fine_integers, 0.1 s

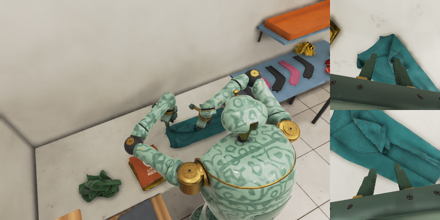R 429 -10 909, 26 -2 -97, 62 -76 18, 40. L 522 144 908, 2 -1 -100, 56 -83 2, 38. Base. Camera -194 434 1914, 62 -23 -75, -42 -91 -6
42939,-964,90886,28284,10408,3592,4015,52161,14443,90822,29878,9143,328,3835,0,0,0

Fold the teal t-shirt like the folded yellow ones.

42863,2067,90830,29200,8380,3880,3715,53218,14647,90459,30515,7333,158,3835,-4,18,-4
